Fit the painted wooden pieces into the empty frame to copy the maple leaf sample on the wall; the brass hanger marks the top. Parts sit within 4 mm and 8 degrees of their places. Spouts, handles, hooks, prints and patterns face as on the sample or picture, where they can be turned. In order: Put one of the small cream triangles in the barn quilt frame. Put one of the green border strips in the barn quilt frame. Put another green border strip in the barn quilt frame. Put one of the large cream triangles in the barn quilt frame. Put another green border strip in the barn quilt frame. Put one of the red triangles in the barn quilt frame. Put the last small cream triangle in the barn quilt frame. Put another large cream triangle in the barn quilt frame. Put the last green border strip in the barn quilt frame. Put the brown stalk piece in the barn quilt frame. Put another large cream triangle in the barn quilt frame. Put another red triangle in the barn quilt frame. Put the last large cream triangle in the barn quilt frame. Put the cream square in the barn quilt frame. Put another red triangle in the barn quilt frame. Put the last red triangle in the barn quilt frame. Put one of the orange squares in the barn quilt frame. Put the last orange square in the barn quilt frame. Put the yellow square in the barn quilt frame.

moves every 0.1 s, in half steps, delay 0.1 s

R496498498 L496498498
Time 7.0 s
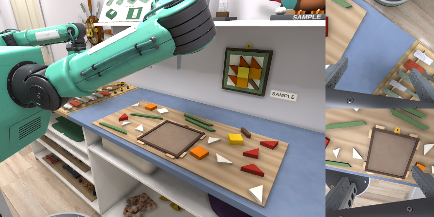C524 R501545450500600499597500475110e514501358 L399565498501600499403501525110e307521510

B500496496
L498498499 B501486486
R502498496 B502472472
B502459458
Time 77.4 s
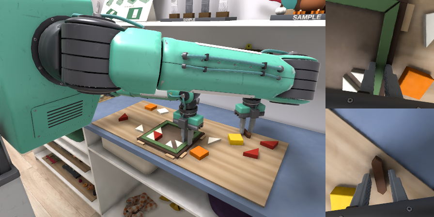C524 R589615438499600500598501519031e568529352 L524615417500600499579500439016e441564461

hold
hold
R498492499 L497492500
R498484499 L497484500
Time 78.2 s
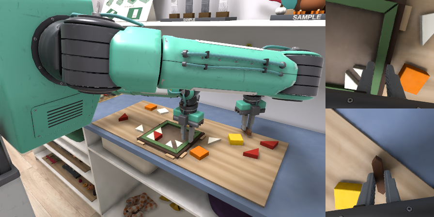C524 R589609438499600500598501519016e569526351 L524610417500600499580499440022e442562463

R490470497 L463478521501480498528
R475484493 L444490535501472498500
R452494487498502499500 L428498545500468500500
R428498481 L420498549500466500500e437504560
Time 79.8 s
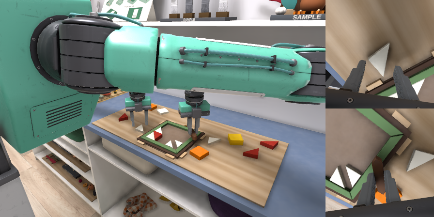C524 R523605419500600500599500514016e570527343 L471611450501600499598499519050e389568493

R429508479500502500500
R450508486500502500500
R471504492
hold
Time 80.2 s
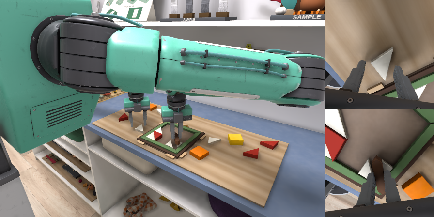C524 R510607415499600499599501513016e569530347 L471612450501600500598499520050e388568493

hold
R498498499
hold
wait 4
R500502500 L498504499
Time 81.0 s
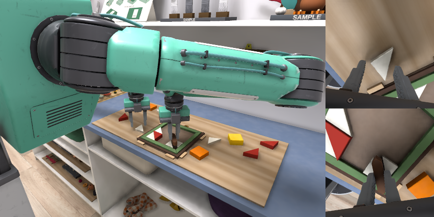C524 R509607415499600499599501513016e569530347 L471612450501600500598499520050e389568493

R500506500 L498510499
R500512500 L497516500
R498516499 L497520500
R498518499 L498520499
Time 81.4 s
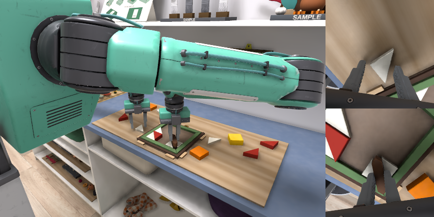C524 R510610415499600499599501513016e569531347 L471615450501600500598500520050e388569492

R498516496 L498514499
R498510496 L498506499500500500500
R498506496
R498504496
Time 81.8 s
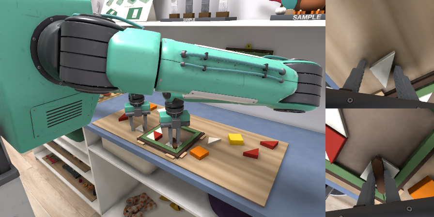C524 R510613415499600499599501513016e568532347 L471617450500600499598500520050e388570492

hold
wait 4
R500500497
hold
hold
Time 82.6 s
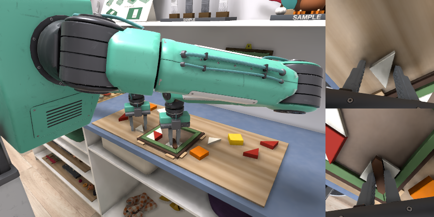C524 R510613415499600500599501512016e568533347 L471617450500600499598500520050e388570492

R500500500500500500510 L498500499500500500476
R500500500500500500506
R498498499
hold
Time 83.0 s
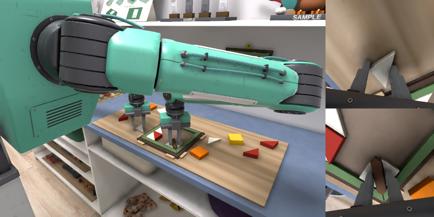C524 R510613414499600500599501512022e568533346 L471617450500600499598500520035e388570492

L498498499
R498490499 L498490499
R498482499 L497480500
R497472500 L497466500
R498468499 L498458499
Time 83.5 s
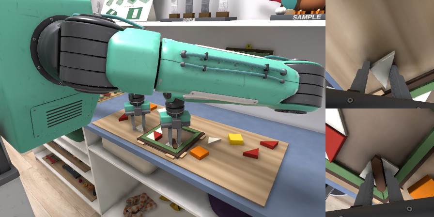C524 R510612414499600500599501512022e569532346 L471616450500600500598500520035e388569492

R507472498500492500500 L500458497500504500500
R515480494500482500500 L501466498500508500500
R529488492500472500500e505478481 L507478498500520500500
R542494490501466498528e504478473 L512490494500530500500
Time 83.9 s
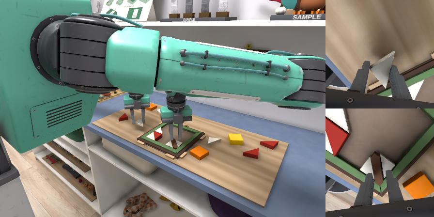C524 R511607414499600500598501518022e569529344 L471608450500600499598500518035e390566494

R551498487500462497500e505480465 L516498492500536500500
R556498488500462500500e503480464 L521498493500538500500
R557498486500462500500e502484463 L521500493500540500500
R556498488500462500500 L523498493500540500500
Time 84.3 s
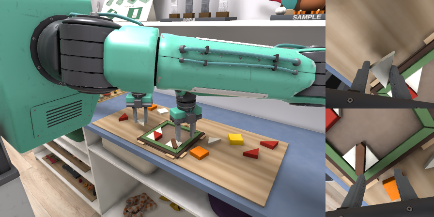C524 R522606412499600500590501543050e570524337 L475607449500600499600500494035e394563494

R556498488500462500500 L521498493500538500500
R557498486500462500500 L522498492500538500500
R555498485500462497500 L522498492501540498500
R556498488500462497500 L521498493500540500500
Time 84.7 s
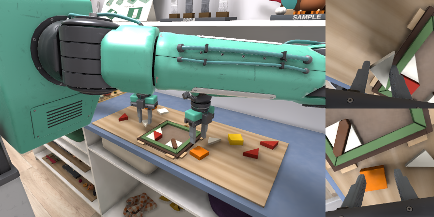C524 R534606409498600499575502566050e570522329 L480607448500600500594500466035e400561494

R556498488501462498500 L521498493498540499500
R556498488500462500500 L522498495498538499500
R554498487500462500500 L521498493500538500500
R556496488500462500500 L522498492500538500500
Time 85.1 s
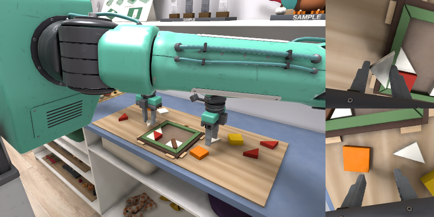C524 R546606407499600499555501584050e570520322 L485607446500600499580500441035e405558494

R556496488501462498500e498488483 L522498492500540500500
R556498488500462497500 L521498493500540500500
R554498487498462499500 L521498493501538498500
R554498487500462500500 L521498493500538497500
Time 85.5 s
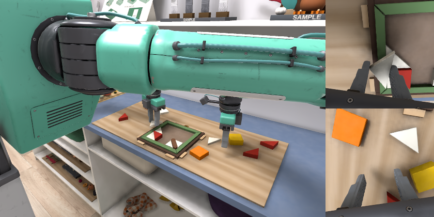C524 R559606404499600499526501596050e569518317 L490607445500600500557500418035e411554493

R556498488501462498500 L521498493498538499500
R556500488501462498500 L522498492500540500500
R555504485500462500500 L521498493500540500500
R554506487500462500500 L521498493500538500500
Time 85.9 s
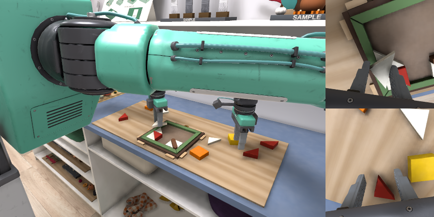C524 R570606402499600500503500600050e569518315 L495607444500600500536500407035e415552492

R548510487498462499500 L521498493500538500500
R540510491500462497500 L522498492500540500500
R529510492501470498500e503496510 L522498492498540499500
R518506497501478498500e503494510 L521498493498538499500
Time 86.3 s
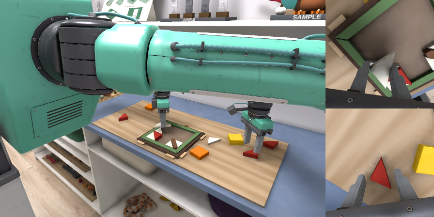C524 R581609400500600499473501596050e569518314 L500607442500600500504500400035e421549490

R508500499e501502506 L521498493500538500500
R500498500500496500500e500504503 L521496493501538498500
L523496493501540498500
L522498492500540500500
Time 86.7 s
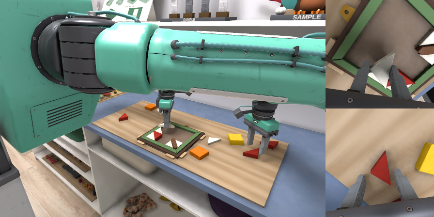C524 R583610399499600500466500594050e569518314 L505607441500600500477500403035e425546488

L521498493500538500500
L521498493500538500500
L521498493498538499500
L522498492498540499500
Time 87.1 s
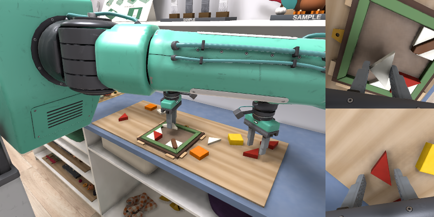C524 R583610399500600500466500594050e569518314 L510607439500600500454500411035e429544487

L522498492500540500500
L521498493501538498500
L521498493501538498500
L521498493500540500500
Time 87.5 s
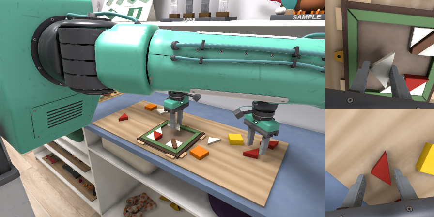C524 R583610399500600500466500594050e569518314 L515607438500600500430500428035e433542484

L521498493500540500500
L522500492500540500500
L522504492500538500500
L521506493500538500500
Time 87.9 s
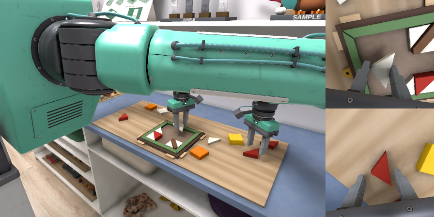C524 R583610399500600500466500594050e569518314 L520607437500600500413500451035e438540481

L518508494498538499500
L515510494498538499500
L511510496500530500500
L505508497501522498500
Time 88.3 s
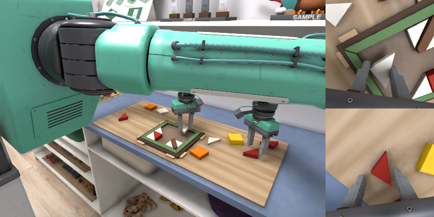C524 R583610399500600500466500594050e569518315 L524609435500600499403500477035e441540478

L501502498501512498500
hold
hold
hold
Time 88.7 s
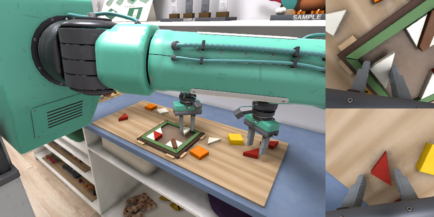C524 R583610399500600500466500594050e569518315 L525610435501600500401501487035e442540477

hold
R496502499 L497504498
R496508499 L498510496
R496514499 L498518496
R497518500 L498520499
R497516500 L497520500
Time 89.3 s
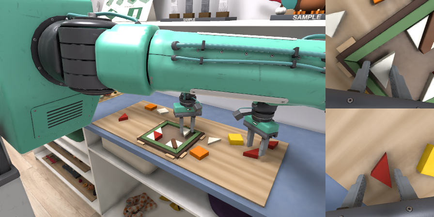C524 R583612399499600500466500594050e569519315 L525613434501600500401501487035e442541476

R498510499 L499514502
R498504499 L497508500
hold
hold
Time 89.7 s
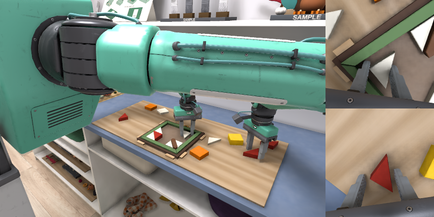C524 R583615399499600500466500594050e569520316 L525616435501600500401501487035e442543475

R497498500500500500476 L496500499500500500510
L497500500500500500505
hold
hold
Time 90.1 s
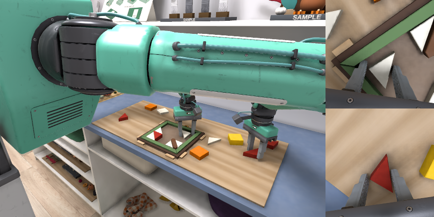C524 R583615399499600500466500594035e569520316 L525616435501600500401501487044e442543475

L497496498500500497500
L496492499502500484500
L497486500504500473500
L499488502504500473500
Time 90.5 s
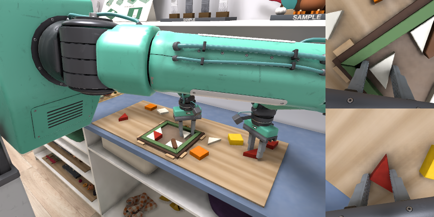C524 R583615399499600500466500594035e569520316 L525616434508600501401508487040e439543479

L504492501502500478500
L512496502502500488500
L517498501
R497490500 L519498502
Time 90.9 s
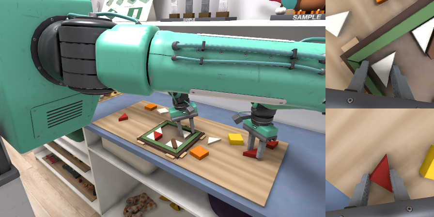C524 R583615399499600500466500594035e569520316 L526614435520598502403520487040e437543481

R496478499 L519498502
R496464499 L516496502
R497456498 L510496503
R497456500 L504498501
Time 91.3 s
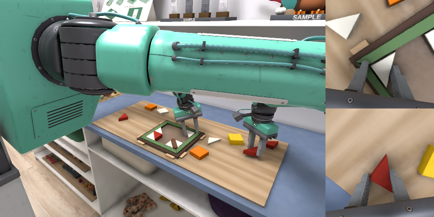C524 R583612399499600500466500594035e569519315 L531614435520598502403520487040e439543478

R496464502500502500500 L500498500
R492478504500508500500 L496490499
R484490508500518500500 L496482499
R470496515500526500500 L496472499498500506500
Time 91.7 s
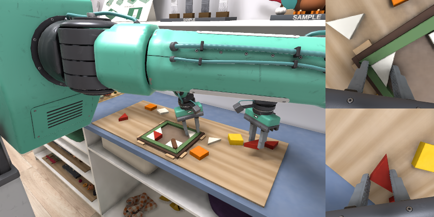C524 R583605399499600500468500595035e568517313 L532614436520598502403520487040e440542478

R460496522500534500500 L494464501497498513500
R453496527500538500500e506498528 L491466511498492519500
R450498527500538500500e506496531 L484476523497486520500
R448498527500536500500 L474486546495476519500
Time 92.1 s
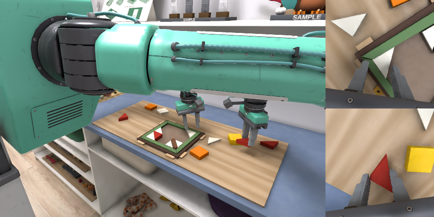C524 R576604403499600500491500600035e569517316 L531608436512599501402512484040e442539477

R448498527500536500500 L463494565496468515540
R448498527500538500500 L456498578498464509540
R448498527500538500500 L454498581499462504532
R449498526500538500500 L454498583499462502500
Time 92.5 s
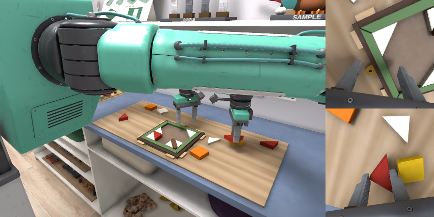C524 R564605410499600500521501598035e570518323 L524606451501600500408501461085e435537484

R448496527500538500500 L454498583500460500500
R449496528500538500500 L452498582500460500500
R449498528500538500500e503500541 L453498585500462500500
R448498527500540500500 L453500585500462500500
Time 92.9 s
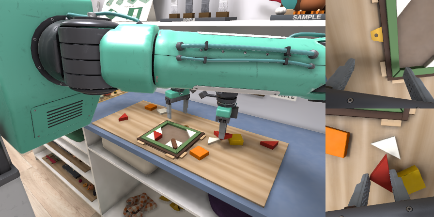C524 R554604416500600499546501589035e571519330 L514606468500600499423500437086e423537493

R448498527500538500500 L454504583500462500500
R448498527500538500500 L452508582500460500500
R449498528500538500500 L455512579500460500500
R448498527500538500500 L460514573500462500500
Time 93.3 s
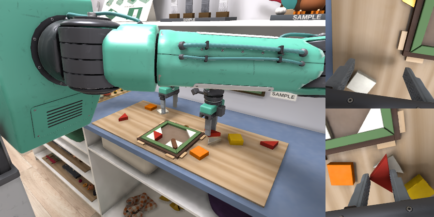C524 R543604422500600499569501572035e571520338 L505608486500600499443500418086e412538499

R448498527502538501500 L466516562502464501500
R450500527502538501500 L474514546502470501500
R449500528500538500500e493508553 L482512529501478498500
R449504526500538500500e493508551 L490506515501488498500
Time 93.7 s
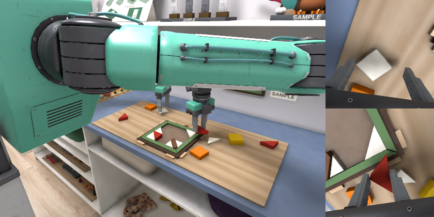C524 R533605427499600500586501551035e570522347 L499611498500600499464499407086e406539501

R449506526500538500500
R454508522500538500500
R460508522500536500500
R472508516502530501500
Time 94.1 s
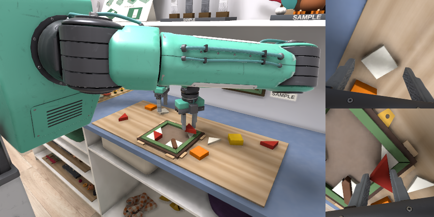C524 R525606432499600499596501529035e569524354 L498612499500600500468500405086e406539501

R483508509502522501500
R490502503
hold
hold
